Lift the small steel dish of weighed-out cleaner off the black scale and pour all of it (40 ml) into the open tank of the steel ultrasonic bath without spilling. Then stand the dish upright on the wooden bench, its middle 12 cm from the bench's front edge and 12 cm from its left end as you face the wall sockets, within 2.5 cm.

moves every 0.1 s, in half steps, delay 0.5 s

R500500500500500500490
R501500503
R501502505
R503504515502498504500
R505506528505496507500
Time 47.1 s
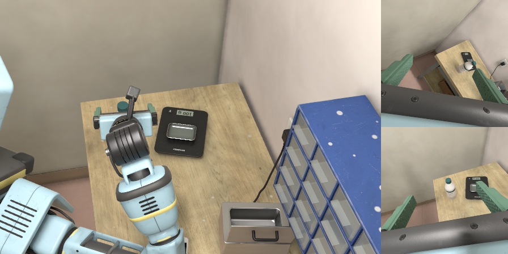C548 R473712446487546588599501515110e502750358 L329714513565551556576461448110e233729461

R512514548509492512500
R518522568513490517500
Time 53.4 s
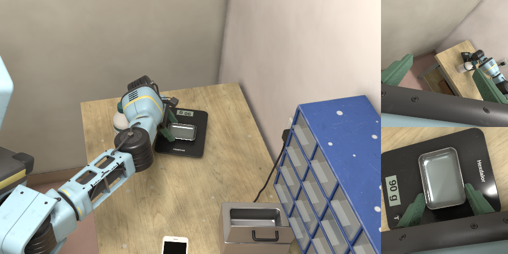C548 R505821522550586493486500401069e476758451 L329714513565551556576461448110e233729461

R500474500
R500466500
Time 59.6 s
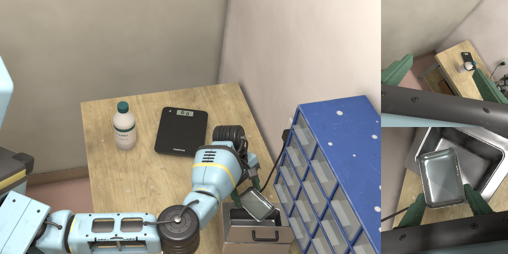C548 R559796437533591474425508434068e507748384 L329714513565551556576461448110e233729461

R500494500513504498500
R500494500513504498500
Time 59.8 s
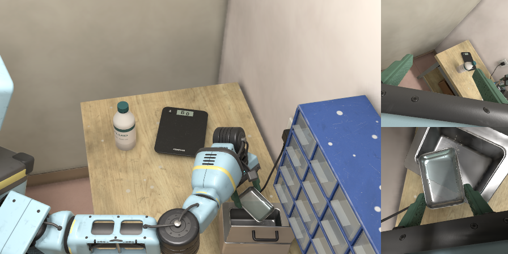C548 R559796437533592479424512436068e507748381 L329714513565551556576461448110e233729461

R500494500515504497500
R498494499516506496500
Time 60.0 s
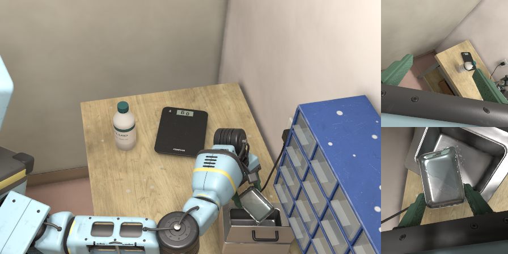C548 R559795438533593481424514437068e507748380 L329714513565551556576461448110e233729461

R499494497519506495500
R498492499522508494500
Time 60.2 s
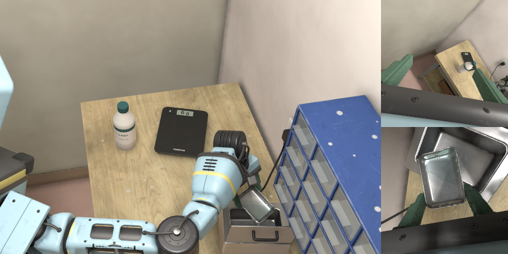C548 R559795438533593486423518439068e507749377 L329714513565551556576461448110e233729461

R497490498524510491500
R495488497526512487500
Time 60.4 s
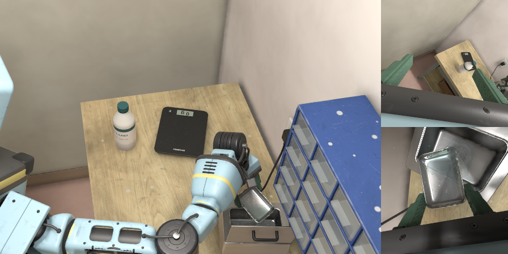C548 R560794438534594491422523442068e506750374 L329714513565551556576461448110e233729461

R493486496528512484500
R493486496526514483500
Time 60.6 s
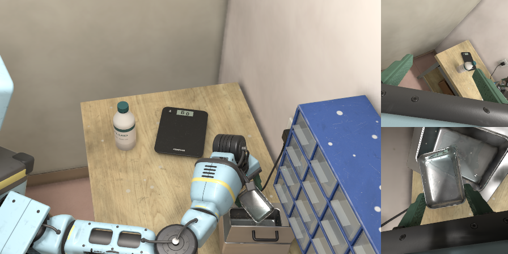C548 R559794437535593495421527444068e506750372 L329714513565551556576461448110e233729461

R492486498524516482500
R492486498524516479500
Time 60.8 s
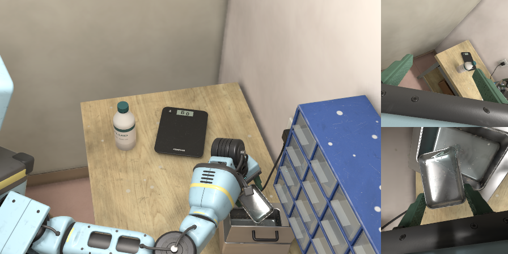C548 R559793437537593502420533449068e506751368 L329714513565551556576461448110e233729461

R492484498522516478500
R490484497520516477500
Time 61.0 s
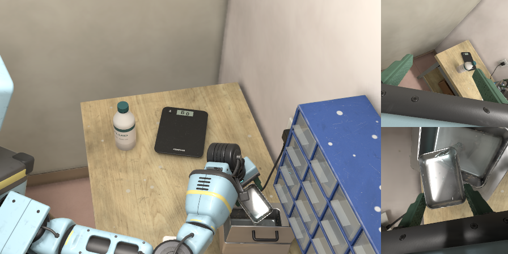C548 R559791437544589511420544459068e503753361 L329714513565551556576461448110e233729461

R490486497520518477500
R490486497518518476500e494512487 Le500500500
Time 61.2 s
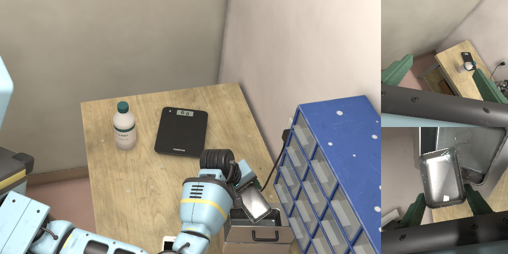C548 R558790436549586515421551466068e503754358 L329714513565551556576461448110e233729461

R493486496517520475500
R493486496517520475500
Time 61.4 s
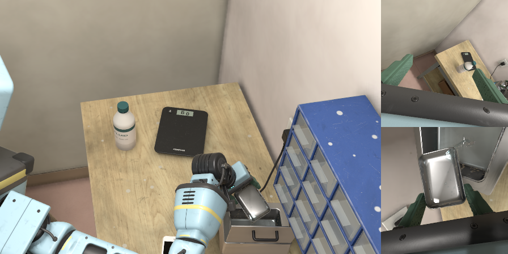C548 R557788436558580519424561476068e501755354 L329714513565551556576461448110e233729461

R490488497516518477500
R492486498516518477500
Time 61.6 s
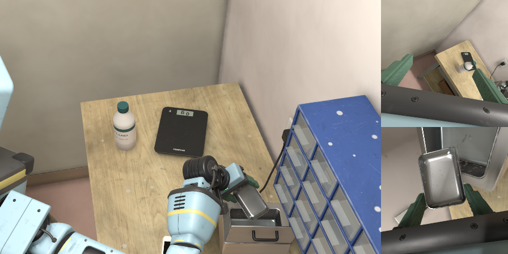C548 R556786436566572521429569485068e500756352 L329714513565551556576461448110e233729461

R494486499516518479500
R495490497512514484500
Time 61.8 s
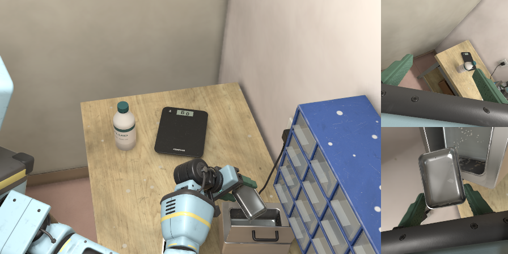C548 R555785436576562520437578498068e499757350 L329714513565551556576461448110e233729461

R498494496510510487500
R499496497505506491500
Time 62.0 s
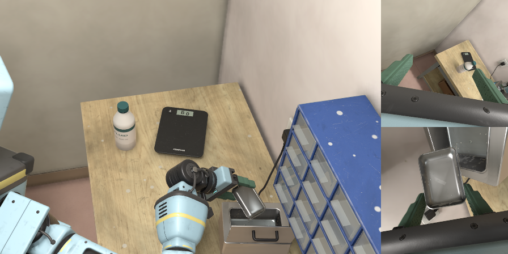C548 R555783435581556519443582505068e499757350 L329714513565551556576461448110e233729461

R498498499502502497500
hold
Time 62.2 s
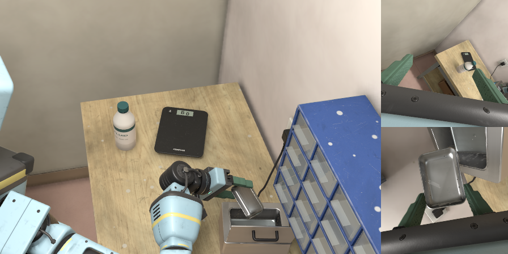C548 R554782435587547516451586514068e499757350 L329714513565551556576461448110e233729461

hold
hold
